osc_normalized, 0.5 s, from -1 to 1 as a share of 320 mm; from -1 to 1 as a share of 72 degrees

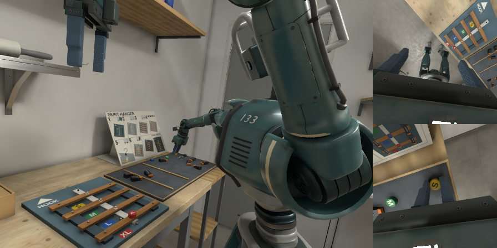R 216 -832 25, 21 -18 -96, -64 -77 0, 22. L 467 112 454, 0 0 -100, 0 -100 0, 110. Base. Camera 317 542 425, -11 -98 -15, -99 9 13

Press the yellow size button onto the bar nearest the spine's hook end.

[0.067, 0.127, 0.215, 0.000, -0.001, -0.072, 0.75, 0.000, 0.000, 0.000, 0.000, 0.000, 0.000, -1.00, 0.000, 0.000, 0.000]
